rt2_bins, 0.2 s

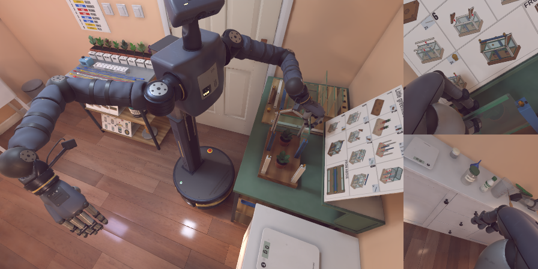R 160 -620 358, 0 0 -100, 100 0 0, 96, tips 15 -12 123, 21 106 124, 4 106 125, -13 107 122, -28 104 102. L 537 208 205, 9 -2 -100, -93 -36 -8, 0, tips 15 -38 124, 24 -51 125, 6 -52 125, -10 -43 56, -22 -42 51. Base. Camera 555 -517 913, -44 44 -79, 77 63 -8

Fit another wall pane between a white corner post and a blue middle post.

0 128 128 128 128 128 128 0 128 128 128 128 128 128 128 128 128 128 128 128 128 128 128 127 128 109 128 128 128 254 128 128 128 128 128 128 128 128 128 128 128 128 128 128 128 128 128 128
